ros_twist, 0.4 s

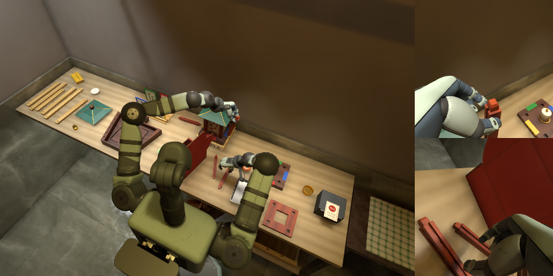R 488 -17 75, 11 4 -99, -8 100 3, 20, tips 12 17 105, 13 62 105, 5 37 62, -8 34 56. L 586 1 371, -5 -59 -81, -100 3 4, 8, tips 12 -23 105, 13 -51 105, 5 -37 60, -8 -34 52. Base. Camera -165 -197 1204, 56 25 -79, 45 -89 3

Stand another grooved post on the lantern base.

right_twist: {linear: {x: -0.056, y: 0.084, z: -0.021}, angular: {x: -0.03, y: -0.22, z: 0.61}}
right_gripper: {position: 0.020}
right_thumb: {thumb_x: 0.000, thumb_y: 0.000, thumb_z: 0.000}
right_index: {index_x: 0.000, index_y: 0.000, index_z: 0.000}
right_middle: {middle_x: 0.000, middle_y: 0.000, middle_z: 0.000}
right_ring: {ring_x: 0.000, ring_y: 0.000, ring_z: 0.000}
left_twist: {linear: {x: 0.000, y: 0.001, z: 0.000}, angular: {x: 0.00, y: 0.00, z: 0.00}}
left_gripper: {position: 0.000}
left_thumb: {thumb_x: 0.000, thumb_y: 0.000, thumb_z: 0.000}
left_index: {index_x: 0.000, index_y: 0.000, index_z: 0.000}
left_middle: {middle_x: 0.000, middle_y: 0.000, middle_z: 0.000}
left_ring: {ring_x: 0.000, ring_y: 0.000, ring_z: 0.000}
cmd_vel: {linear: {x: 0.000, y: 0.000}, angular: {z: 0.000}}
